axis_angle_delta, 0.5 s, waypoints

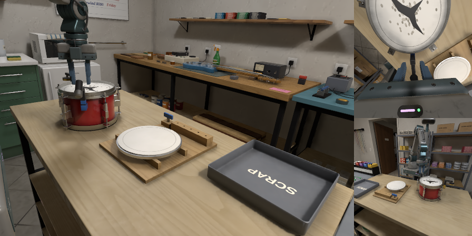R 422 287 201, 1 0 -100, 90 -44 1, 36. Base. Camera 198 -491 381, 60 70 -37, 77 -63 6

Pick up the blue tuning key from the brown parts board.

position: 9.3 -4.1 -0.7; rotation: -0.05 0.01 1.00 10.3
base: 0.0 0.0 0.0
